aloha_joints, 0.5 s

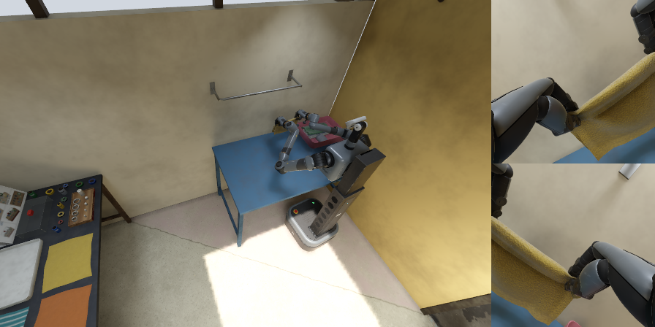R joints 48 38 -47 109 5 -72 63, 674 -55 249, 50 3 -87, 87 7 50, 2, tips 16 34 124, 24 52 126, 6 53 127, -13 49 121. L joints 34 39 -32 114 5 -69 52, 667 144 248, 50 -2 -86, -86 2 -50, 3, tips 16 -36 123, 24 -55 126, 6 -55 126, -13 -49 122. Torso joints 628. Base. Camera -545 1178 1469, 57 -33 -75, -46 -89 5
[0.593, 0.688, -0.555, 1.998, 0.081, -1.206, 0.913, 0.03, 0.016, -0.036, 0.123, 0.024, -0.055, 0.126, 0.006, -0.055, 0.126, -0.013, -0.049, 0.122, 0.830, 0.661, -0.815, 1.897, 0.082, -1.252, 1.097, 0.02, 0.016, 0.034, 0.124, 0.024, 0.052, 0.126, 0.006, 0.053, 0.127, -0.013, 0.049, 0.121, 0.628, 0.000, 0.000, 0.000]

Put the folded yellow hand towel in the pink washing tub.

[0.590, 0.689, -0.553, 1.999, 0.080, -1.204, 0.913, 0.00, 0.023, -0.076, 0.101, 0.022, -0.026, 0.112, 0.006, -0.041, 0.118, -0.012, -0.048, 0.121, 0.832, 0.660, -0.816, 1.898, 0.081, -1.254, 1.097, 0.00, 0.023, 0.077, 0.101, 0.022, 0.025, 0.111, 0.006, 0.038, 0.118, -0.013, 0.048, 0.121, 0.628, 0.000, 0.000, -0.246]
